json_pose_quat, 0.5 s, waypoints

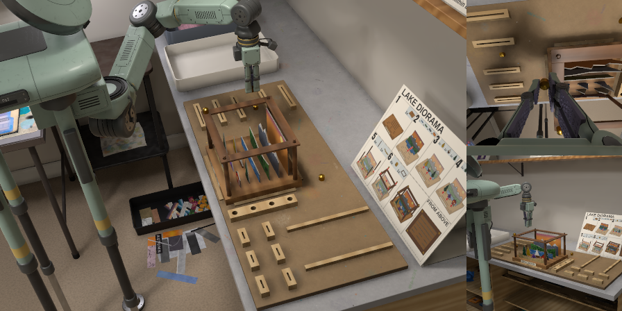R 665 -22 222, 0 1 -100, -22 -97 0, 16. Base. Camera 117 -1370 1126, 25 73 -63, 92 -39 -9
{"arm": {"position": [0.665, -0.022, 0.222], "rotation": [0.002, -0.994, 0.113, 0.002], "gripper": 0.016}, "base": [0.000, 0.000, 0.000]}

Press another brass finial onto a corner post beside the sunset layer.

{"arm": {"position": [0.697, -0.057, 0.224], "rotation": [0.002, -0.994, 0.113, -0.001], "gripper": 0.000}}
